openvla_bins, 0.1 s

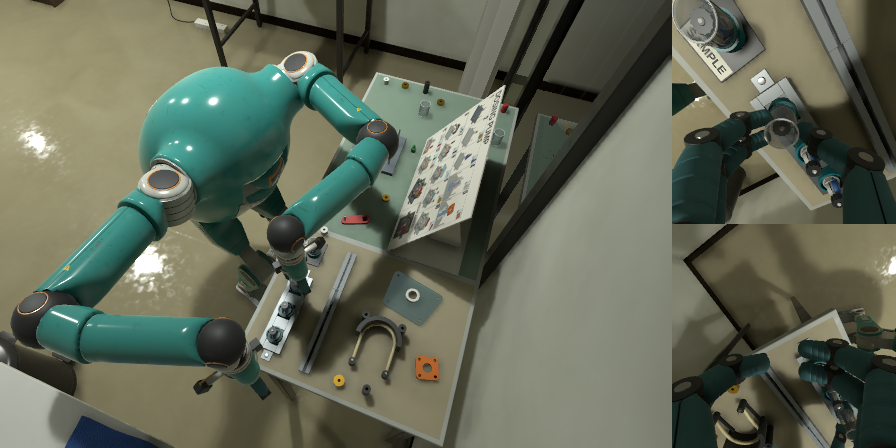R -170 297 809, 0 51 86, -66 -65 39, 24, tips 0 -21 130, 12 20 131, -12 20 131. L -95 133 967, 0 49 87, 53 74 -42, 23, tips 0 20 145, 12 -20 146, -12 -20 146. Base. Camera 965, 0 -51 -86

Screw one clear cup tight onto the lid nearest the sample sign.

128 128 128 128 128 128 48 128 128 128 128 128 128 128 128 128 128 128 128 127 149 164 16 128 128 128 128 128 128 128 128 128 128 128 128
